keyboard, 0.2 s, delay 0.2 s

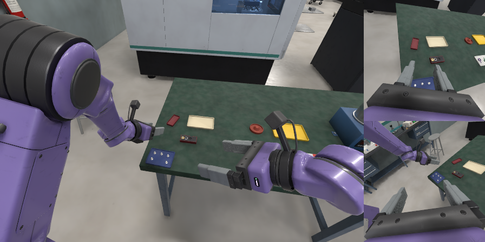R 81 332 231, -70 50 51, 65 14 75, 94. L -108 498 488, 43 61 66, 86 -7 -50, 49. Camera 649, 0 68 73, 100 0 0

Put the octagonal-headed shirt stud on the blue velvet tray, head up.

L> d31 f22 w20 k4 q1 j2 x13
